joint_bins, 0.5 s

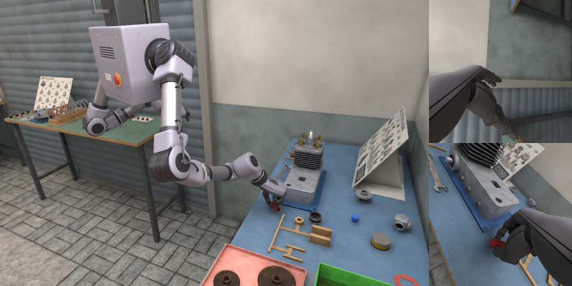R joints -39 30 107 -15 -45 73, 264 -466 29, 3 -1 -100, 78 -63 3, 5, tips 13 31 124, 21 57 125, 5 45 63, -12 42 56, -28 39 51. L joints -30 12 139 158 60 165, 344 282 170, 24 63 -74, -96 26 -8, 96, tips 15 12 123, 26 -105 124, 5 -106 125, -16 -106 122, -40 -102 103. Torso joints 542. Base. Camera -464 -997 707, 58 70 -42, 75 -66 -6

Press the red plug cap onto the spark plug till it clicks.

133 120 122 122 126 126 0 128 128 128 128 128 127 128 128 128 128 129 127 128 129 127 128 129 128 128 129 129 255 128 128 128 128 128 128 128 128 128 128 128 128 128 128 128 128 128 128 128
